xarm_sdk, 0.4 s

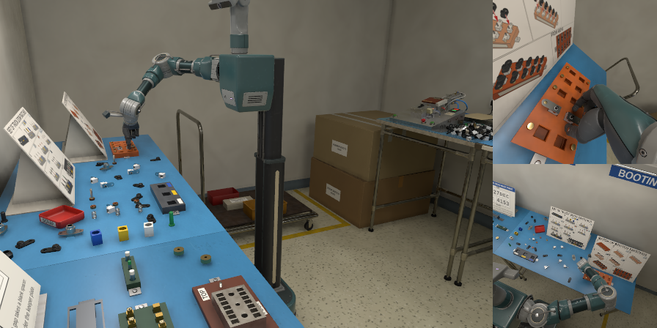R 473 -361 937, -1 -1 -100, -3 -100 1, 17, tips 16 24 124, 15 68 125, 7 44 65, -10 42 59, -22 41 53. Base. Camera 652 1424 1389, -39 -87 -30, -92 40 1
arm.set_servo_cartesian([472.9, -360.6, 937.1, 179.6, 0.3, -1.8])
arm.set_gripper_position(154)
arm.move_thumb(15.5, 24.0, 124.3)
arm.move_index(15.4, 68.4, 125.2)
arm.move_middle(6.6, 44.4, 65.4)
arm.move_ring(-10.3, 41.6, 58.6)
arm.move_little(-22.1, 40.6, 53.0)
base.move(0.0, 0.0, 0.0)

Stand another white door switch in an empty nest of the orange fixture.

arm.set_servo_cartesian([473.1, -360.8, 939.2, 179.6, 0.3, -1.8])
arm.set_gripper_position(173)
arm.move_thumb(15.6, 23.0, 124.3)
arm.move_index(15.5, 70.3, 125.3)
arm.move_middle(6.6, 44.0, 73.2)
arm.move_ring(-10.0, 40.3, 65.2)
arm.move_little(-21.7, 39.6, 57.9)
base.move(0.2, 0.2, 0.0)
